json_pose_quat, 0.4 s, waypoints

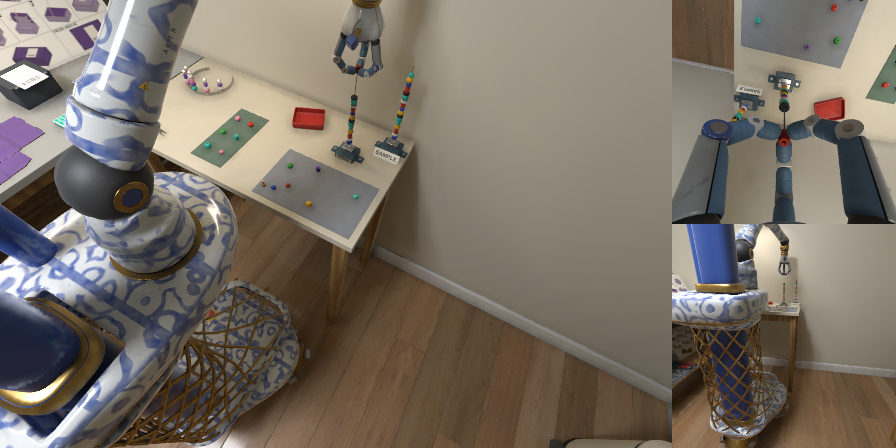R 596 -137 1044, 0 0 -100, 33 95 0, 9, tips 0 -13 132, 11 6 132, -11 6 132. Base. Camera -58 -402 1479, 50 21 -84, 47 -88 6
{"arm": {"position": [0.596, -0.137, 1.044], "rotation": [0.000, 0.165, 0.986, -0.001], "gripper": 0.009, "thumb": [0.000, -0.013, 0.132], "index": [0.011, 0.006, 0.132], "middle": [-0.011, 0.006, 0.132]}, "base": [0.000, 0.000, 0.000]}

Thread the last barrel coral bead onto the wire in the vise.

{"arm": {"position": [0.596, -0.137, 1.045], "gripper": 0.014, "thumb": [0.000, -0.015, 0.132], "index": [0.013, 0.007, 0.132], "middle": [-0.013, 0.007, 0.132]}}
